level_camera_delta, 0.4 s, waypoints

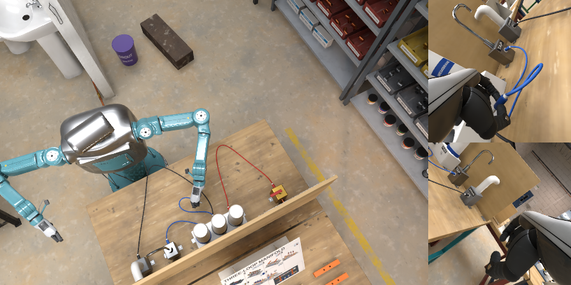R -845 1718 187, 17 93 -33, 71 -34 -61, 14, tips 17 27 107, 17 68 108, 6 44 74. L -149 1814 380, 14 97 -21, 28 17 94, 1, tips 18 -35 105, 19 -57 108, 7 -45 63. Base. Camera 1897, -3 93 38, 100 3 0

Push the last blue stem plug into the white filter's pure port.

R500500500500500500501t501500500i500500500m500500500 L496508498499507500499t501487494i503516489m500501500 B500500500
